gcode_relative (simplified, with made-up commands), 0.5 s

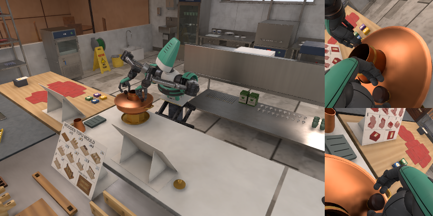R 480 -175 229, 0 0 -100, 49 -87 0, 40, tips 15 19 124, 24 74 125, 6 75 125, -10 40 66, -22 39 59. L 482 33 230, 0 0 -100, 18 98 0, 41, tips 15 -19 124, 23 -74 125, 6 -75 125, -10 -40 66, -21 -39 59. Base. Camera 1580 1115 981, -68 -55 -48, -62 78 0

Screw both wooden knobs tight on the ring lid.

T1 G91 G1 X-1.6 Y-0.8 Z0.3 A0.0 B0.0 C0.0 S38.9
T1 M100 (thumb) 0.1 1.9 0.5
T1 M100 (index) -0.3 -1.4 -0.1
T1 M100 (middle) 0.0 -2.2 0.3
T2 G91 G1 X4.5 Y-0.6 Z-0.3 A-0.3 B0.1 C0.7 S39.1
T2 M100 (thumb) -0.1 -2.5 0.0
T2 M100 (index) 0.0 1.7 0.6
T2 M100 (middle) -0.1 2.6 0.0
